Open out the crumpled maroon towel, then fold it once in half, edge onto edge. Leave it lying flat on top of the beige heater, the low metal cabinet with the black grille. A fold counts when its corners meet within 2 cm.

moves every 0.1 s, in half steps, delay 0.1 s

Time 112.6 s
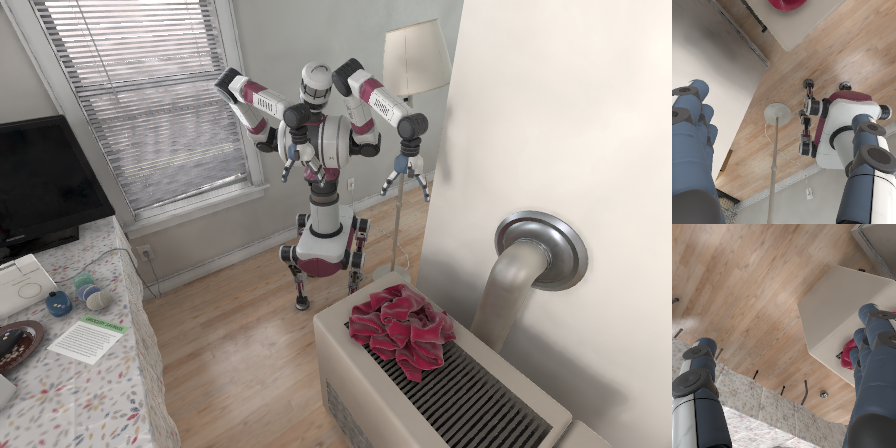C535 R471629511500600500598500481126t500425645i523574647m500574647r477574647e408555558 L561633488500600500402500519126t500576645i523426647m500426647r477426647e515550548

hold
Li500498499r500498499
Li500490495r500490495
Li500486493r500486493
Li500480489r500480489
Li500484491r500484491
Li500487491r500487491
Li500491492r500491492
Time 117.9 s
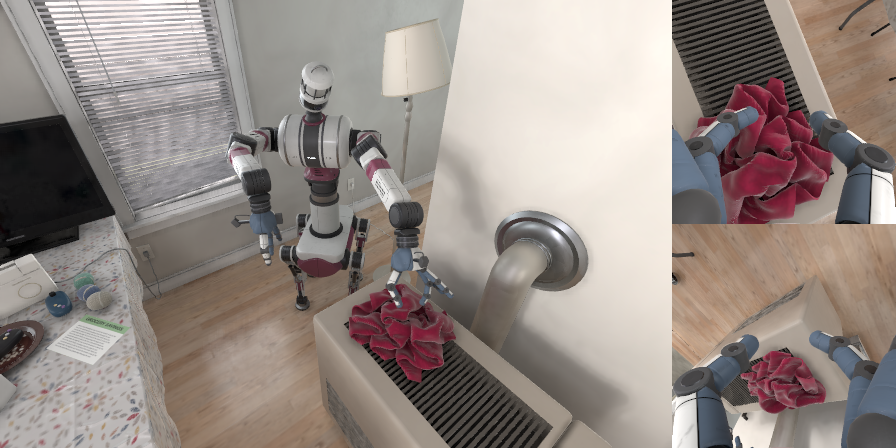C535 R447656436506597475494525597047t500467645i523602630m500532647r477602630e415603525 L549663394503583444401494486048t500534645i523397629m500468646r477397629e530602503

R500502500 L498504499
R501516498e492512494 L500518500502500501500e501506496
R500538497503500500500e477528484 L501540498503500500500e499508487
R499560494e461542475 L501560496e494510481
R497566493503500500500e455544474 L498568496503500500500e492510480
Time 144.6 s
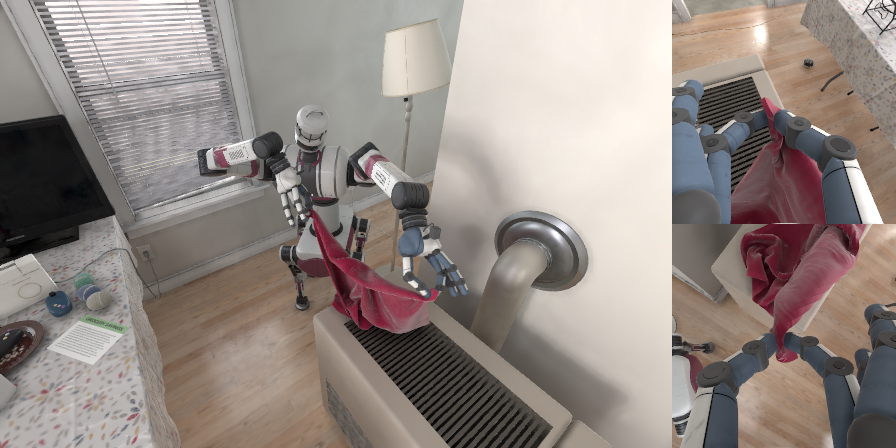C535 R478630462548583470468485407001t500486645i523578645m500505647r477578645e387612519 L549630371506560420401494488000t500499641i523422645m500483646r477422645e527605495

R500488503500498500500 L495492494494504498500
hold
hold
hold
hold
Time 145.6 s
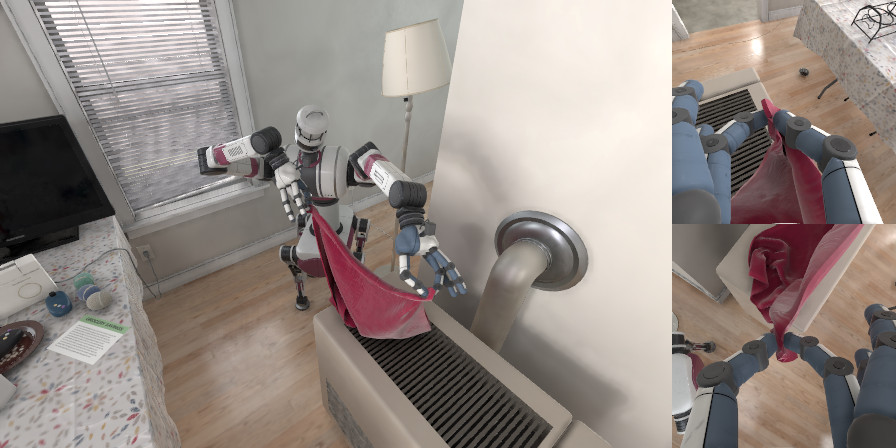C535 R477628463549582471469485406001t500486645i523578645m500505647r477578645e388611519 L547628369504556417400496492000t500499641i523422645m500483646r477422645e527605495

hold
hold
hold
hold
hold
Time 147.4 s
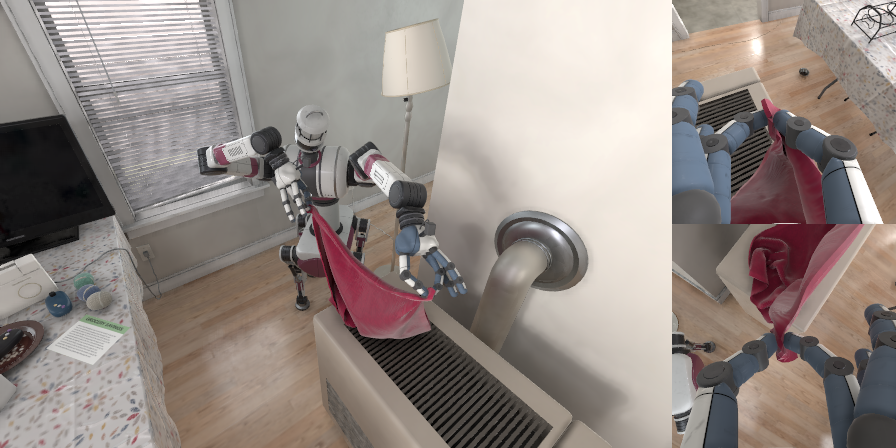C535 R477628463549582471469485406001t500486645i523578645m500505647r477578645e388611519 L547628369504556417400496492000t500499641i523422645m500483646r477422645e527605495

Le531486507
L500494503500500500500e533486508
Le527494504
Le531494505
Le534496504
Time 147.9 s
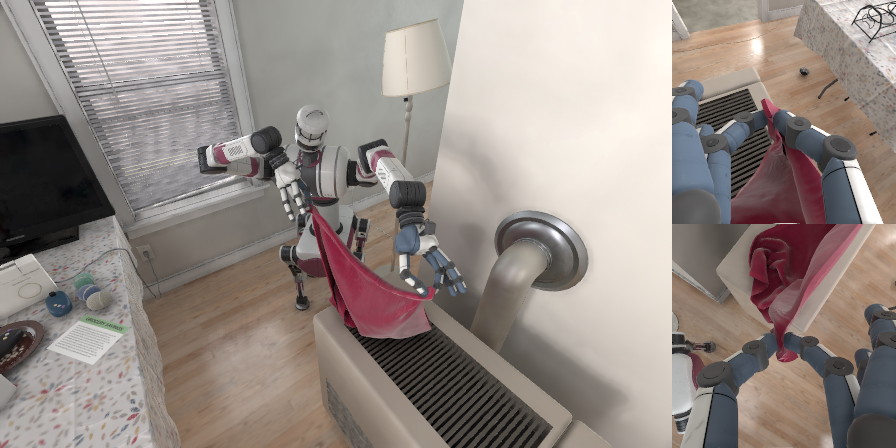C535 R477628463549582471469485406001t500486645i523578645m500505647r477578645e387611519 L547628370505556417400496492000t500499641i523422645m500483646r477422645e534602496

Le531496505
Le528500502
Le529502501
Le532504500
Le533506501
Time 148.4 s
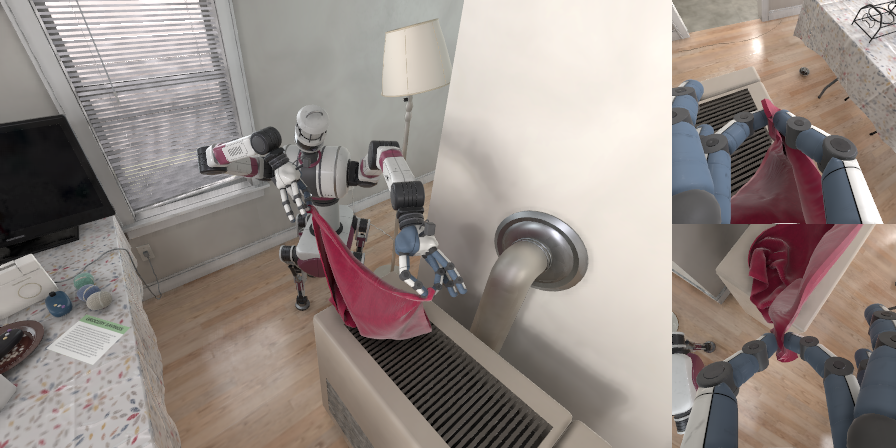C535 R477628463549582471469485406001t500486645i523578645m500505647r477578645e388611519 L547628369505556418400496492000t500499641i523422645m500483646r477422645e544602497

Le529508496
Le532512496
Le529512496
Le529514496
Le528516495
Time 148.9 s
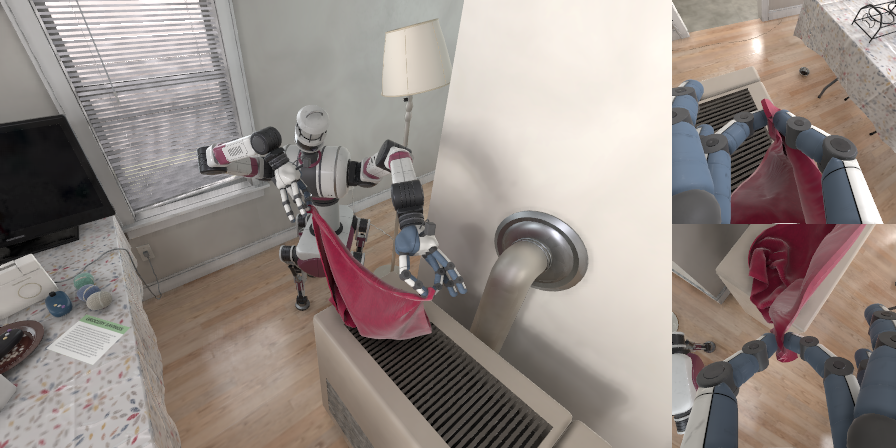C535 R477628463549582471469485406001t500486645i523578645m500505647r477578645e387611519 L547628370505556417400496491000t500499641i523422645m500483646r477422645e550604496

Le526518494
Le528524491
Le526524491
Re502500501 Le521526490
R493498500 L494500498
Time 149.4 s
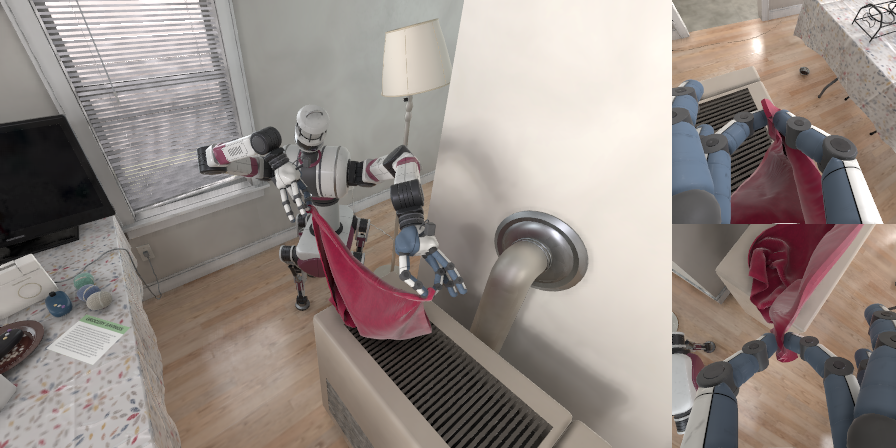C535 R477627463549582471469485406001t500486645i523578645m500505647r477578645e388611520 L547628370505556418400496492000t500499641i523422645m500483646r477422645e557609495

R482496497498502499500 L485496497497502500500
R471490499497504498500 L474488499496504499500
R461488500497504498500 L467488502496506499500
R450490495497504498500 L458490497497506500500e490500498
R440488492497506498500 L447488495496508502500e486502495
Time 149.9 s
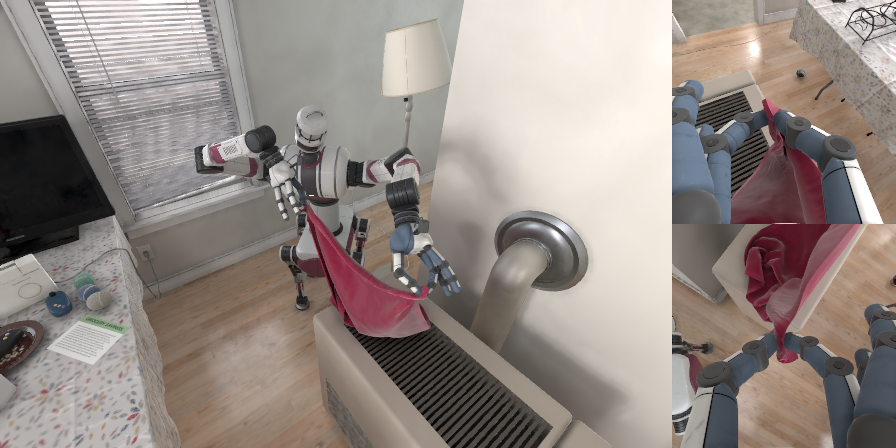C535 R471626462549581468466484407001t500486645i523578645m500505647r477578645e381611522 L542626369502554416400496495000t500499641i523422645m500483646r477422645e556611494

R427482493497508498500 L436482497493510503500e479496495
R417478493495508497500 L428480499492510501500e475492497
R412480493495508497500 L425480496493510500500e466496496
R409480490494510498500 L423482495493510500500e465500495
R411480492494510498500 L423480495492512501500m500541474e466500493
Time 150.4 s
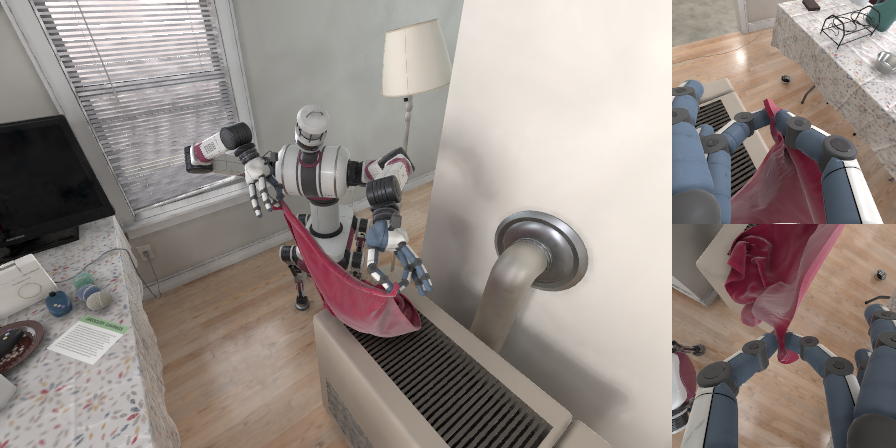C535 R453622460549578462460481410001t500486645i523578645m500505647r477578645e370613528 L526622368495550414400494502000t500499641i523422645m500483646r477422645e551610493

R411478494494510498500 L422478500491512503500e469500493
R411480499496510499500 L421480501492512501500
R410484500496510499500 L421486501492510501500
R410486503496510499500 L419486504493512503500
R412486507494510501500 L418486509493512503500
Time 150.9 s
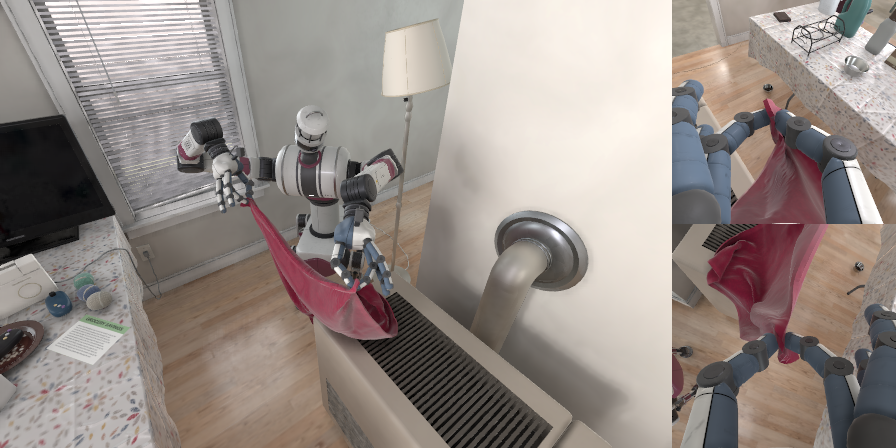C535 R429617459546576454452477415001t500486645i523578645m500505647r477578645e359616537 L505617368486544411401494512000t500499641i523422645m500483646r477422645e541610492

R412488511493510503500 L420490510493512503500
R411492516493512503500 L419494512493512503500
R411494519493512503500 L415494517495512504500
R412494521495512504500 L414494518494512505500
R411494523495512504500 L414494518494512505500e471506499
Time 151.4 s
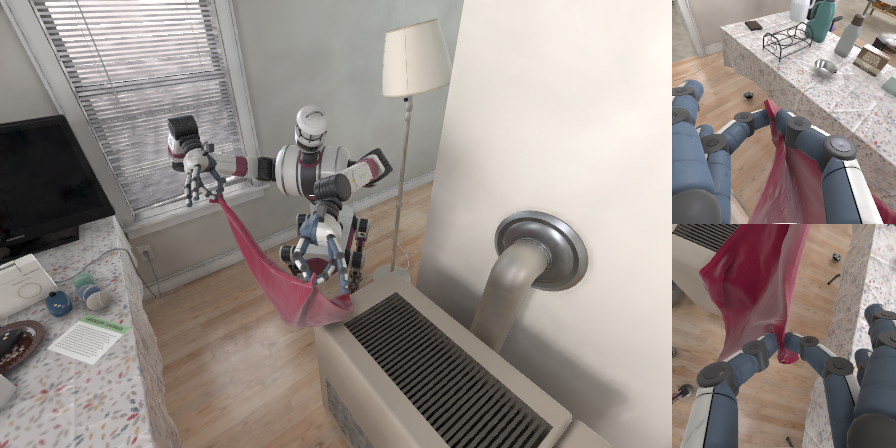C535 R403614462540573444444471422001t500487645i523578645m500505647r477578645e347620550 L480614371475538411403492524000t500499641i523422645m500484646r477422645e531609492

R414494523495512504500 L414496518493512503500
R419496522495510504500e475524529 L423498517493512503500
R427496520497508505500e479526520 L431496515495510504500
R439498514498508503500 L442496510496510502500
R449496513496508502500t500516493m500475485 L452494510496508502500
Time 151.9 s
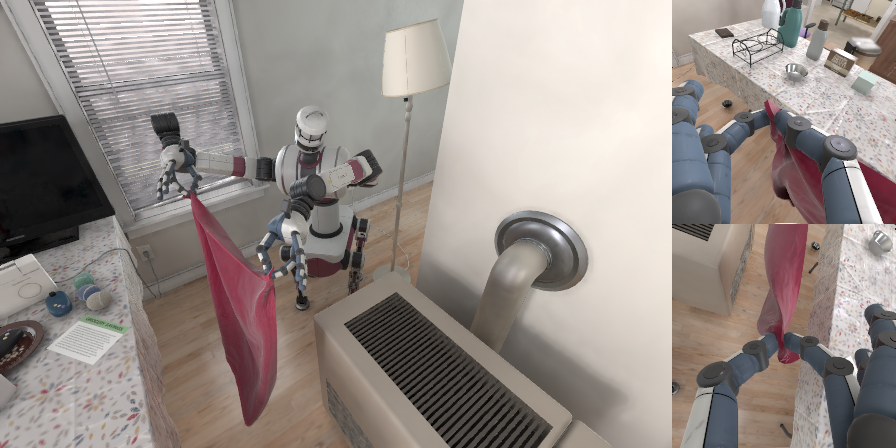C535 R383613467533572438438466429001t500487645i523578645m500505647r477578645e342625557 L461614375466533412406490533000t500499642i523422645m500484646r477422645e524611492

R462496513t500515493m500476486 L463496511
R473498508499504502500 L474500506499504502500
R483500503 L483502503
hold
hold
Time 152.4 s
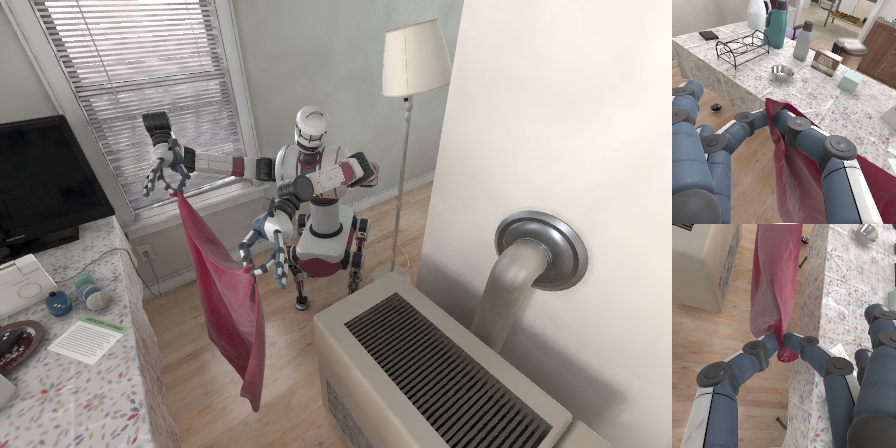C535 R374613469529571436436464432001t500487645i523578645m500505647r477578645e339627561 L452613377461531413408490537000t500499642i523422645m500484646r477422645e518612492

hold
hold
hold
L500498500
R503498500 L503498500
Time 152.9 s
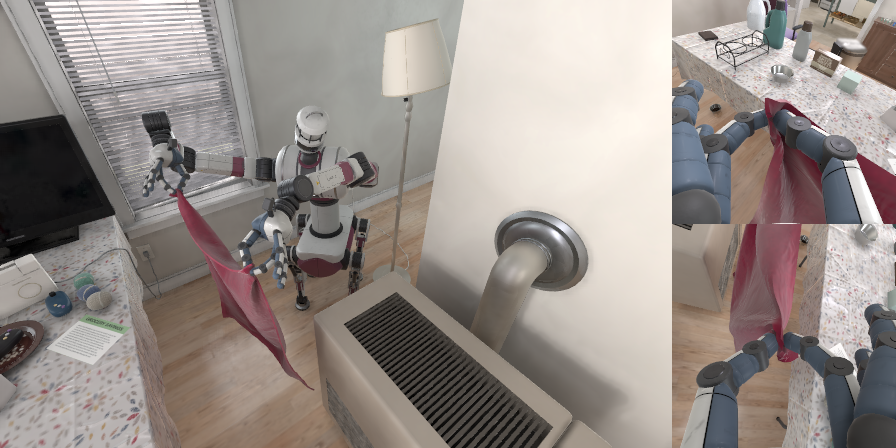C535 R373612469529571436436464432001t500487645i523578645m500505647r477578645e339627561 L452613377461531413408490538000t500499642i523422645m500484646r477422645e518612492

R509500497 L508502496
R519504494501498498500 L518506491498498499500
R530508492502496497500 L529508486496496499500
R540510489502494497500 L539510483496494499500
R552512485504494498500 L549514478497494498500
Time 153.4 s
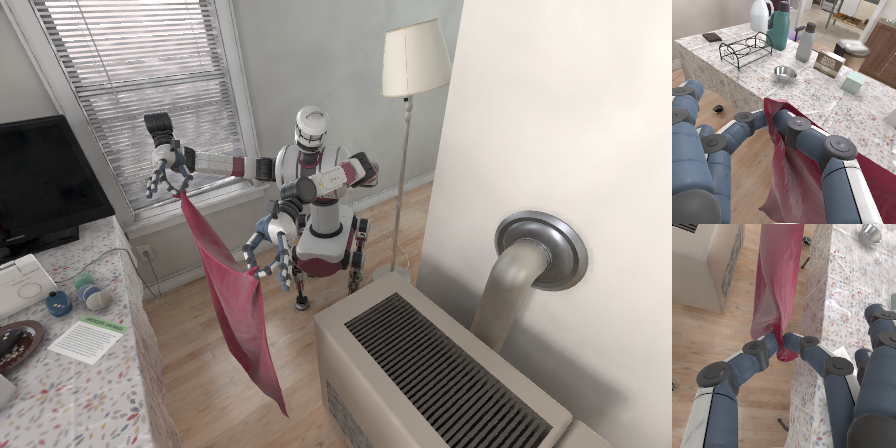C535 R377613468530571437436466431001t500487645i523578645m500505647r477578645e340626560 L455614376463530412407491536000t500499642i523422645m500484646r477422645e521612492

R560516481505492496500 L560516473495492497500
R572520477505490496500 L571520469494490498500
R578520476506490495500 L577522466494490498500
R583522475506490495500 L578522464492490497500e533512491
R583522475506490495500t500517493m500474485e526496455 L580522463492488497500
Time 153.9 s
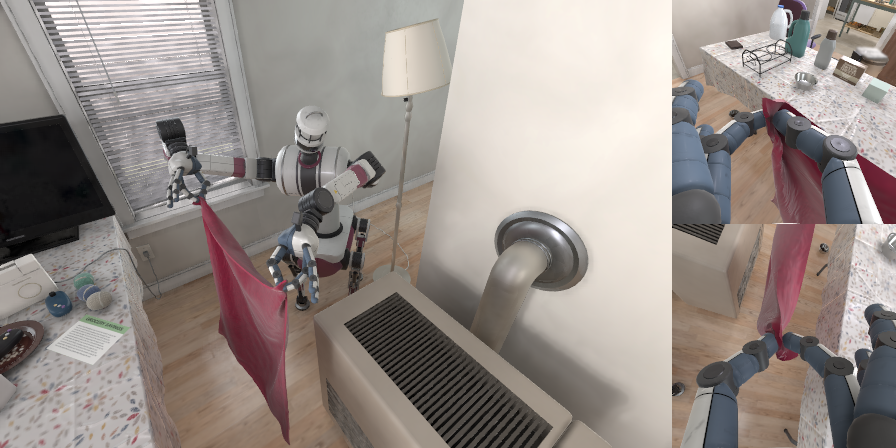C535 R394618463537573442441471425001t500487645i523578645m500505647r477578645e344625552 L472618368470527408405494530000t500499641i523422645m500484646r477422645e528612491

R583520475506490495500e528502453 L578522464492488497500
R582522474506490495500t500520491m500470481 L580524466495488497500
R582522477506488495500t500515493i500499500m500476486r500499500 L580524466495488497500
R585520483505488496500t500517493m500474485 L581518471495488497500
R586518489503488495500t500520490m500470481 L578516476497490498500
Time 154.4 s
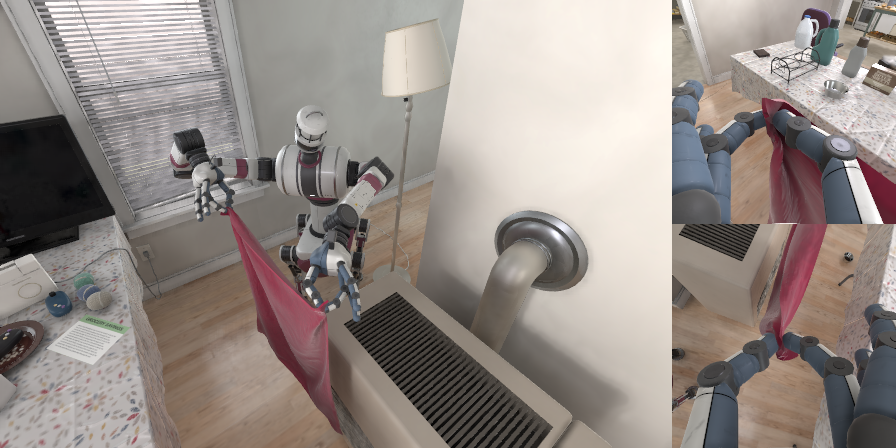C535 R416624457545574451447478418001t500487645i523578645m500505647r477578645e352624540 L493625359480522405402498520000t500499641i523422645m500484646r477422645e535616488

R583518492505488496500t500523488m500466477 L578518479501490498500
R583518497505486496500t500525486i500501500m500462473r500501500 L579520484504488498500
R585514501505484496500t500528484m500459469 L577516490507488497500
R586512509503484495500t500530482m500456465 L577510498509490497500
R587512515503484495500 L577512502512490496500
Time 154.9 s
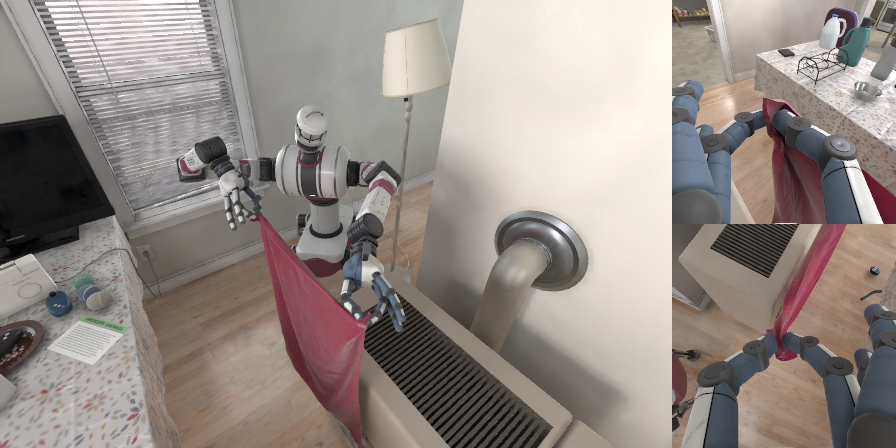C535 R439629455553575460457484411000t500487645i523578645m500505647r477578645e361624530 L514629354490524403401500510000t500499641i523422645m500484646r477422645e541619487

R584514519505482496500 L578512508512490496500
R583512524505480496500 L576510514512490496500e545496509
R583510528503480495500 L576510521514490498500
R581510534503478495500 L577510527514490498500
R579510538505478496500 L576508531512490496500
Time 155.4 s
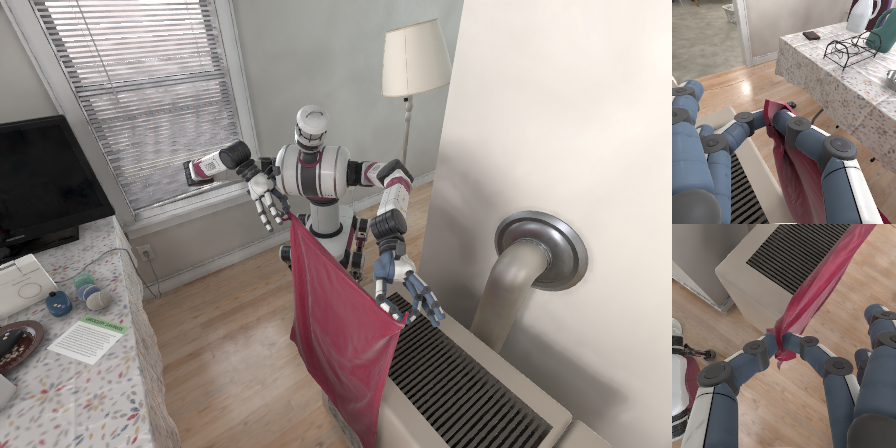C535 R462632460561574472471488405000t500487645i523578645m500505647r477578645e371624522 L534632357499535406400501502000t500499641i523422645m500484646r477422645e552618489

R577510539506476495500 L577508537512492496500
R577508544506476492500 L578508542512492496500
R574508547506474492500 L577508544513492495500
R575508550507474493500 L577508547513492495500
R573508549507474493500 L574508547512492496500
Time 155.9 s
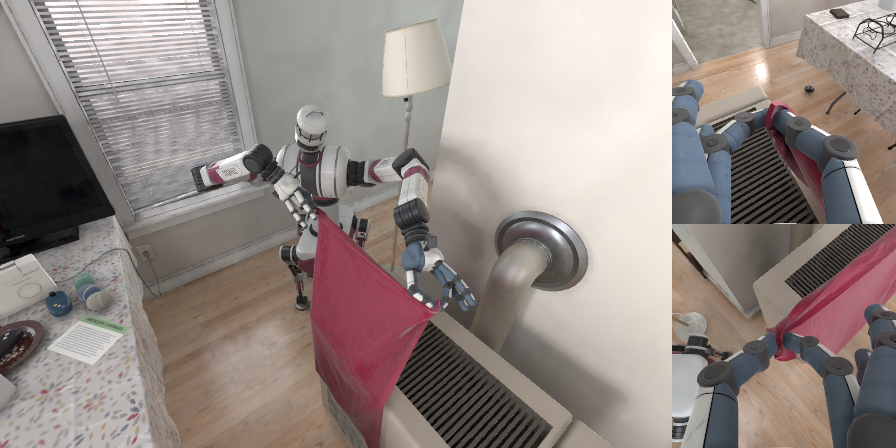C535 R483635471569572490491494401000t500487645i523578645m500505647r477578645e381627515 L554635367507545411400505495000t500499641i523422645m500484646r477422645e566612497

R566508546505476493500 L570506544512492496500e548496529
R556506542505480493500 L559506538511494495500e547508520
R548506533503482495500 L550506530509496497500e542514520
R539504527502484497500 L542502524507496497500e535514517
R528502522502488497500 L531500519504496498500e525512510
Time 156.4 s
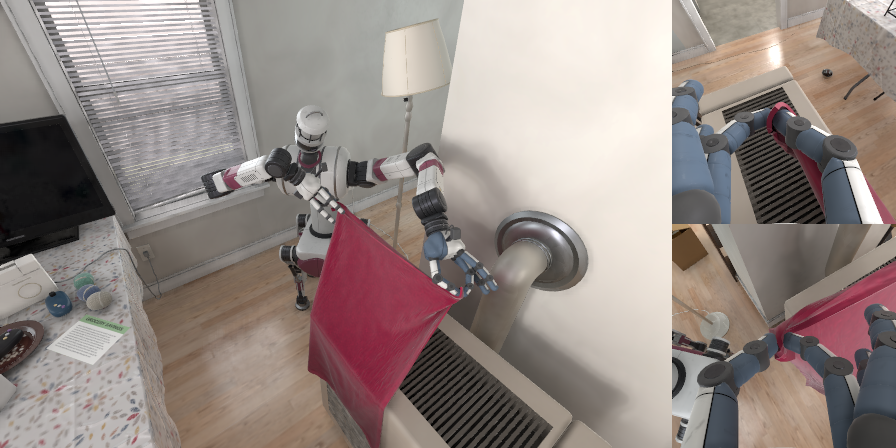C535 R500637481573569506510499401000t500487645i523578645m500505647r477578645e392630509 L571638378513553416401508490000t500499641i523422645m500484646r477422645e579611504

R517502517502492497500 L521502512e517510504
R507500507 L512502504503498500500
R501498506
hold
hold
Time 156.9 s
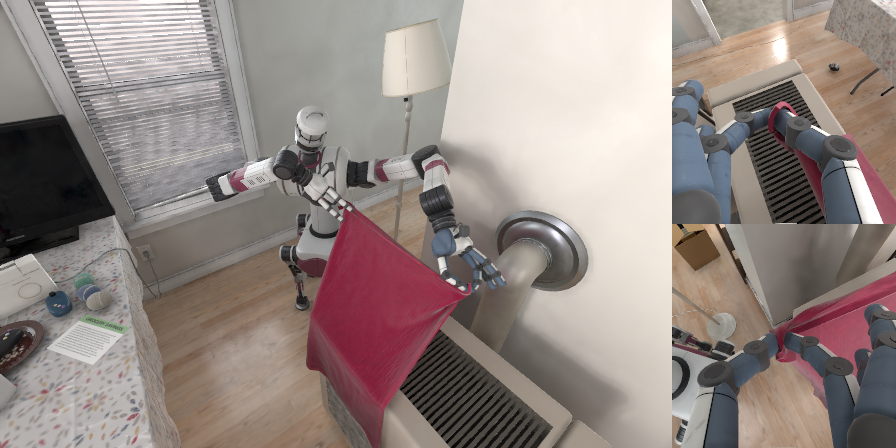C535 R505638485573567511516500401000t500488645i523578645m500505647r477578645e396631508 L576638381515555418401509488000t500499641i523422645m500484646r477422645e583613506

hold
R496494502 L498492499498500499500e496492502
R497476508e507488507 L499470504497500500500e483462510
R499456512496500502500e513476516 L500446507496500502500e467430519
R499442512e518464523 L501430508496500499500e453418518
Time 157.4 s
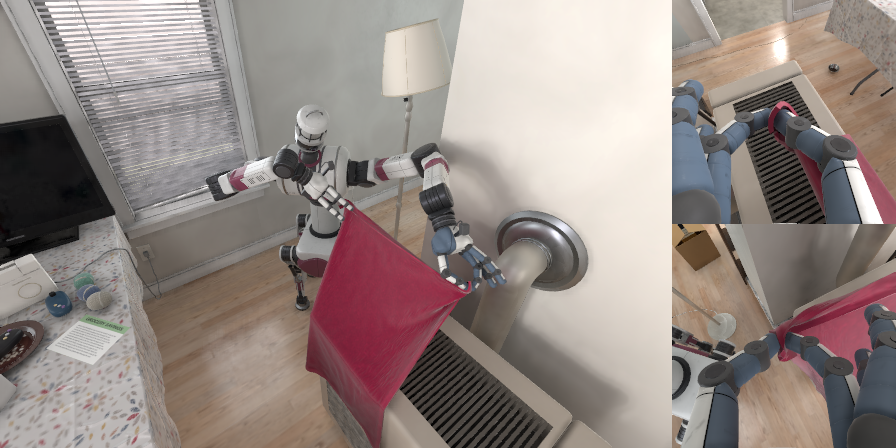C535 R505635485573567511516499401000t500489644i523578645m500505647r477578645e397629510 L576634381515554417401509488000t500499641i523422645m500484646r477422645e580606509

R497436508497498500500e521456527 L501428506e446422514
R496446502e518458527 L500444500e448440505
R497456498e515460527 L499458494500500500500e454456500
R497462498e516464526 L499466494e457470495
R497464498e518466527 L499468494e457478492
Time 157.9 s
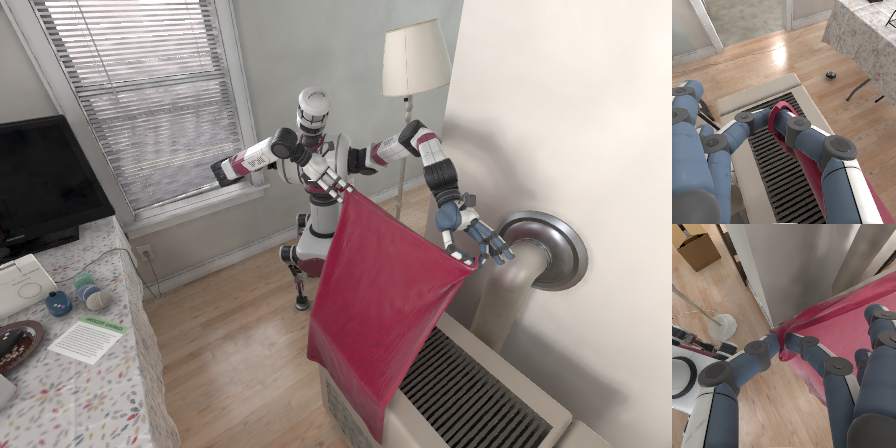C535 R505621487573568510516497401000t500489644i523578645m500505647r477578645e401619515 L577619383515553417401509488000t500499641i523422645m500484646r477422645e570592511

R496468495503500500500e518468527 L497476493501500498500e455490488
R496480492e516474526 L495492489504500498500e454506482
R494500491503500500500e511492515 L495512487e463518476
R496510492 L495520487e478518482
hold
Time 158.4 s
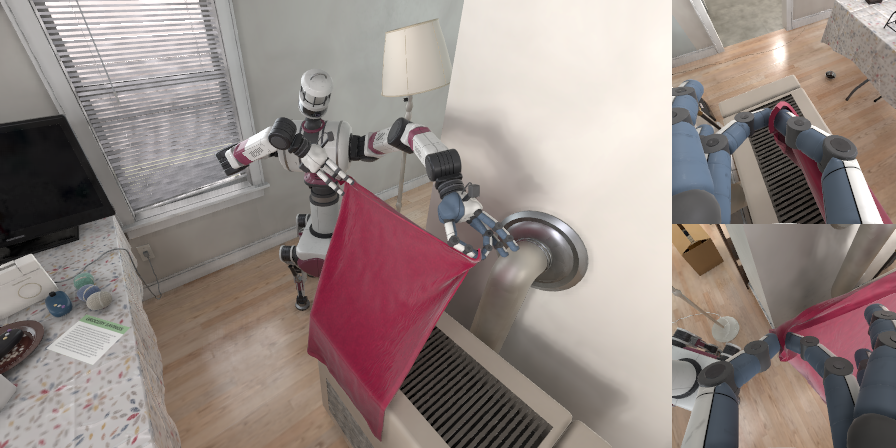C535 R505614486573567511516499401000t500489644i523578645m500505647r477578645e406612522 L576613382515554417401509488000t500499641i523422645m500484646r477422645e560590508

hold
R497492505 L499490502
hold
hold
Le491498496
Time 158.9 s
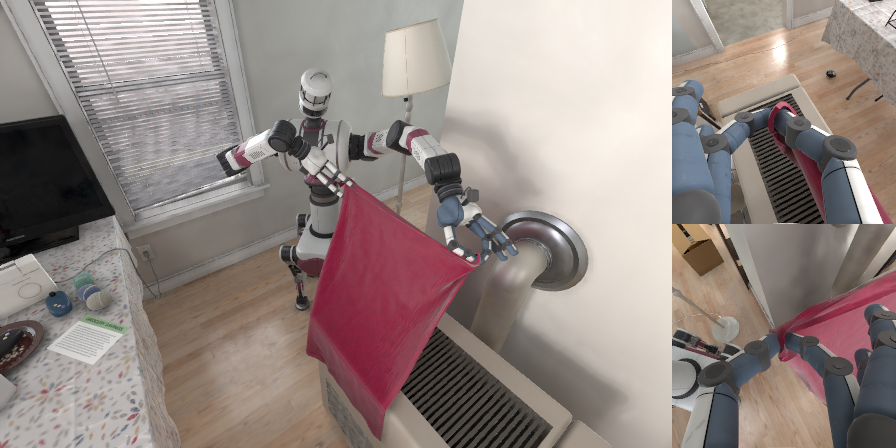C535 R505615485573567511516499401000t500489644i523578645m500505647r477578645e406613522 L576615381515555418401509488000t500499641i523422645m500484646r477422645e559591508

hold
Le481494496
L500498500
Le477496494
hold
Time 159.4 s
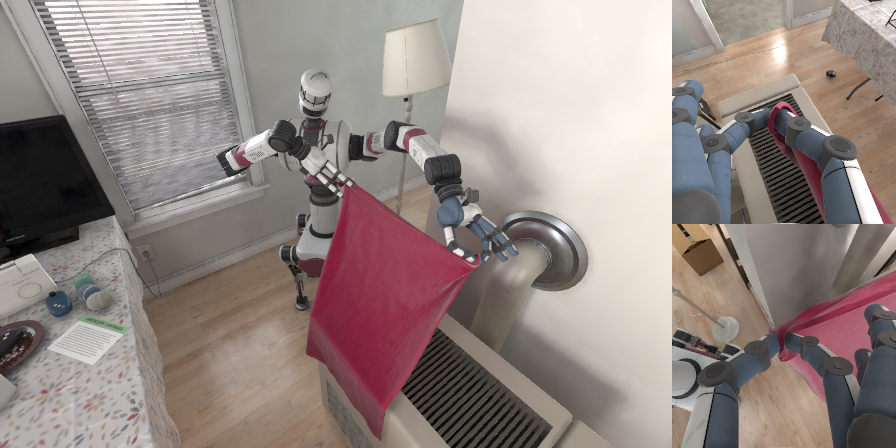C535 R505615485573567511516499401000t500489644i523578645m500505647r477578645e406613522 L576615381515555418401509488000t500499641i523422645m500484646r477422645e557590507

hold
L498498499
hold
hold
hold
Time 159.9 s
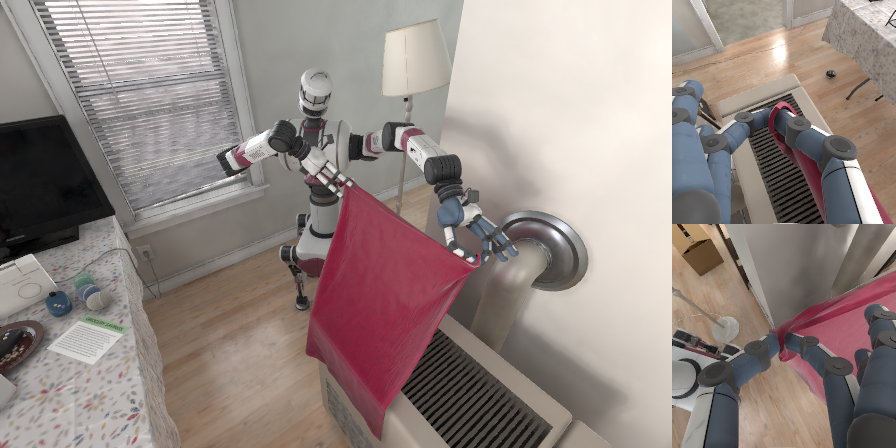C535 R505616485573567511516500401000t500489644i523578645m500505647r477578645e406613522 L576616381515555418401509488000t500499641i523422645m500484646r477422645e555590507

hold
R504496505 L505496503501500498500
R510494510501498498500 L511494508502498497500
R521492515 L522492513504498498500
R529492518501498498500 L529492518505498496500
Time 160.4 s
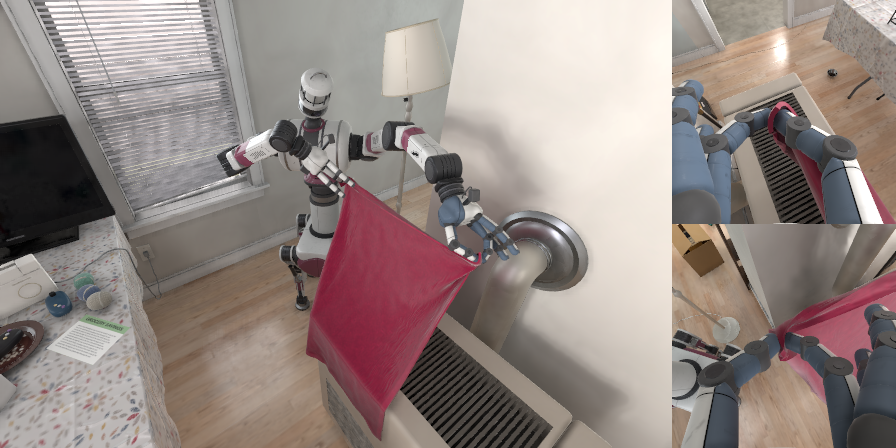C535 R506615485574567512516500401000t500489644i523578645m500505647r477578645e407613522 L577615382516555418401510488000t500499641i523422645m500484646r477422645e555589508

R540490523501498496500 L539490525506498495500
R547488528 L544488531509498494500
R548486529501498496500 L546486532510498492500
R549486527501498496500 L544486531510498492500
R544488524501498496500 L544488528509498494500
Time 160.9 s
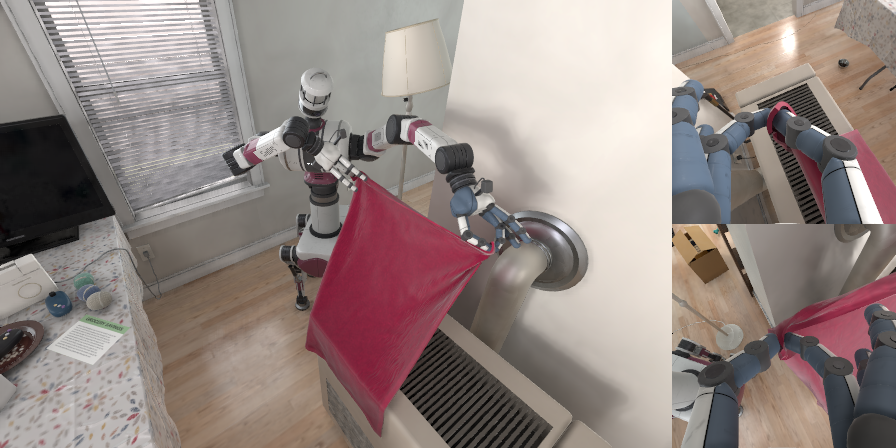C535 R518613492575564513517501401000t500489644i523578645m500505647r477578645e415611521 L588612389520560423402516487000t500499641i523422645m500484646r477422645e560584512

R543486523501498496500m500457465 L541486526506498495500
R538482522501500496500 L536484525506500495500
R532482520501500496500 L531484522506500495500
R527482517499500494500 L526482518505498493500
R522482513t500526485i500499500m500460469r500499500 L521482515502498494500
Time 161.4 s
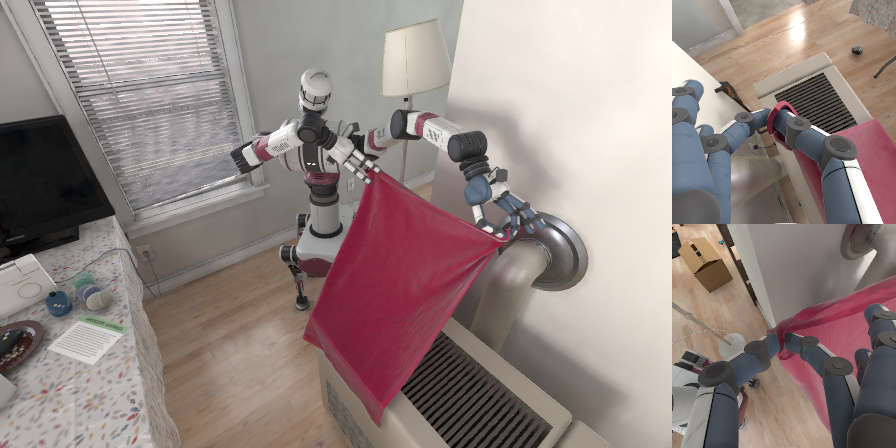C535 R528609497577562514518501402000t500489644i523578645m500505647r477578645e420609521 L597609395523564426403521488000t500499641i523422645m500484646r477422645e563582514

R518482513500500497500t500528483m500457465 L518480513501500496500
R515480513t500524487i500498500m500462473r500498500 L516480511501502496500
R513482509502500497500t500518491i500496501m500470481r500496501 L513484509
R510486507t500513494i500497501m500476487r500497501 L510486507500500497500
R508490506500500497500i500500501r500500501 L508488506500500497500
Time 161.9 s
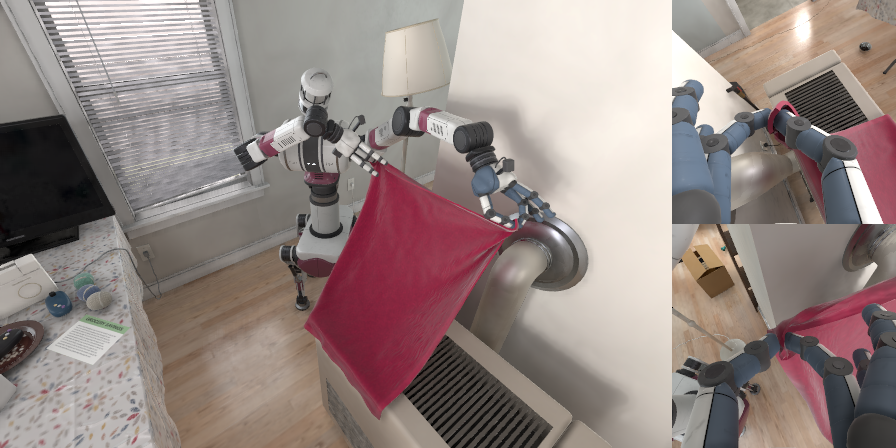C535 R533604500579560515518501402000t500488644i523575646m500505647r477575646e424607522 L603604399525564427404525488000t500499641i523422645m500484646r477422645e565580516

R505492506i500502500r500502500 L507490505500500497500
R502494504i500502499r500502499
Ri500502499r500502499
hold
hold
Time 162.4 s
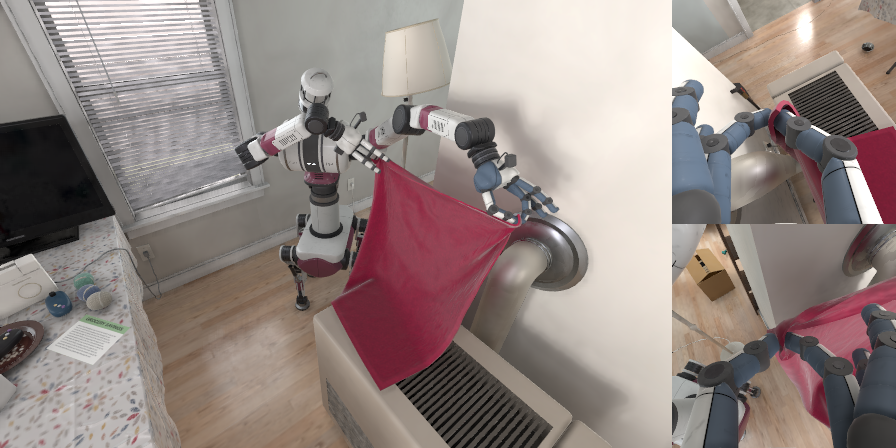C535 R534603501579559514518500402000t500488644i523576646m500505647r477576646e424606522 L604603399526563427404526488000t500499641i523422645m500484646r477422645e565579517

hold
R493500493
R484502484497502500500
R474502474494506501500 L501500498497498500500
R467500467494508501500 L501498498
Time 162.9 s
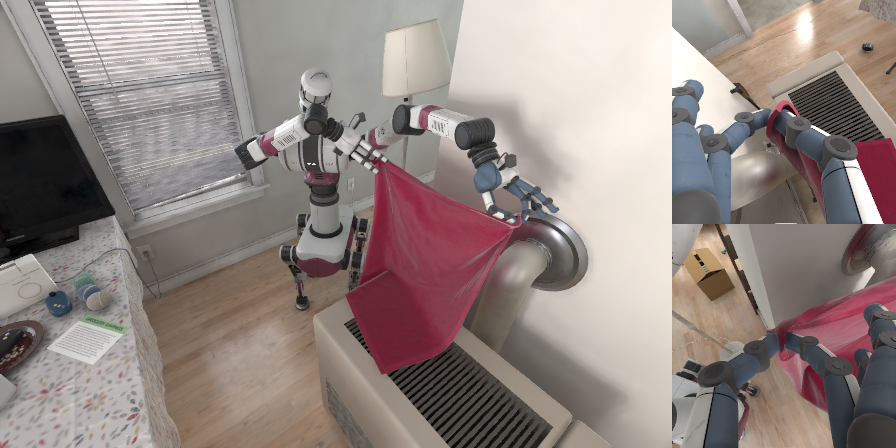C535 R533603499579559514517499401000t500488644i523577645m500505647r477577645e423607522 L604603399526563427404526488000t500499641i523422645m500484646r477422645e565579517

R456500457492510501500 L503498500499498502500
R449502450492512501500 L504498498499498502500
R446502445489512502500 L504500498496498502500
R447502446489512502500 L504498498496498502500
R449502447489514502500 L504496498
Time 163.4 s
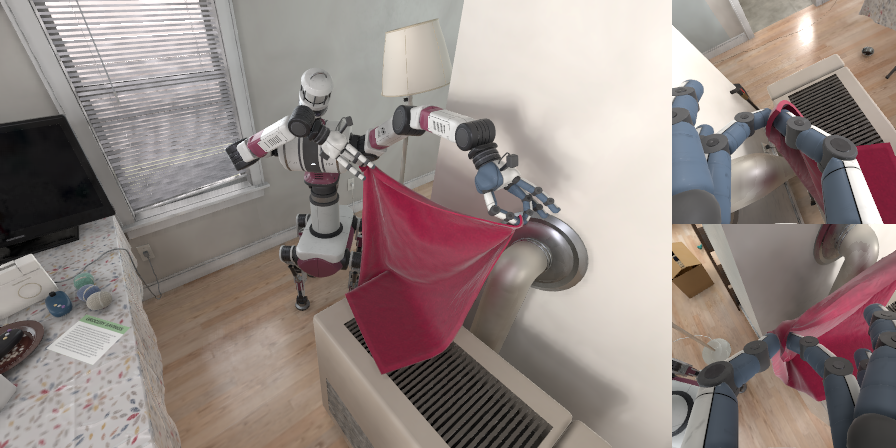C535 R521604487579561502508492401000t500488644i523577645m500505648r477577645e415607522 L604603399527562426404524486000t500499641i523422645m500484646r477422645e566579517

R450502446491514503500 L502498497497496500500
R451502441491514503500 L502500497496496502500
R454502441489514502500 L503496500
R458502441487516501500 L503498500498498503500
R460502438487518501500 L504500498498496503500
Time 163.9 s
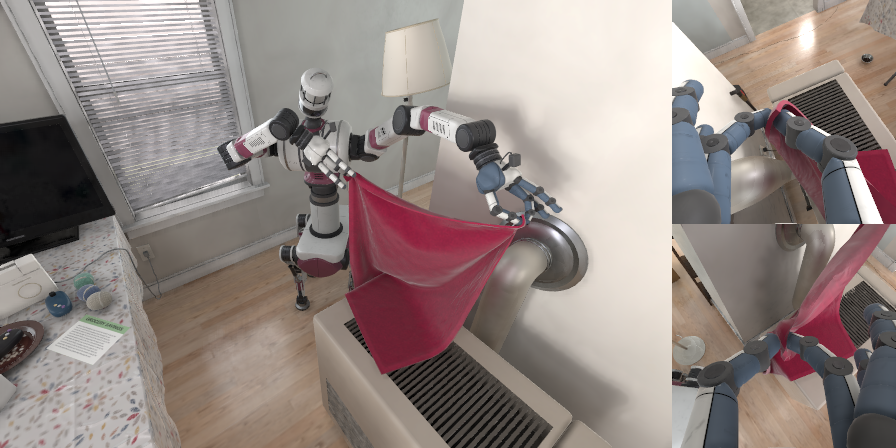C535 R508604472577562486496483402000t500488644i523577645m500505648r477577645e408606523 L605602398527560425404522483000t500499641i523422645m500484646r477422645e566580517

R464502433486518500500 L504500498496496502500
R468502434484518501500 L504498498
R468502434484520501500t500515493m500474484 L502496497496498502500
R468502434484520501500t500518491m500469480 L502498497498496503500
R469506432486520500500t500521490m500466477 L502500497498496503500
